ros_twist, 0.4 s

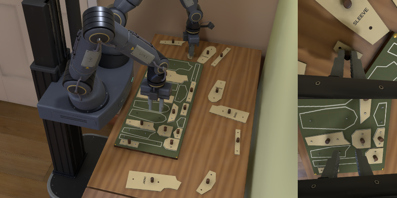R 334 -134 126, 0 0 -100, 100 0 0, 30. L 379 387 24, 0 0 -100, 34 -94 0, 11. Base. Camera 612 -1298 1294, -19 71 -68, 97 26 0

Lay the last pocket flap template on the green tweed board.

right_twist: {linear: {x: 0.053, y: -0.046, z: -0.006}, angular: {x: 0.00, y: 0.00, z: -0.27}}
right_gripper: {position: 0.030}
left_twist: {linear: {x: 0.005, y: -0.049, z: 0.090}, angular: {x: 0.00, y: 0.00, z: 0.01}}
left_gripper: {position: 0.000}
cmd_vel: {linear: {x: 0.000, y: 0.000}, angular: {z: 0.000}}
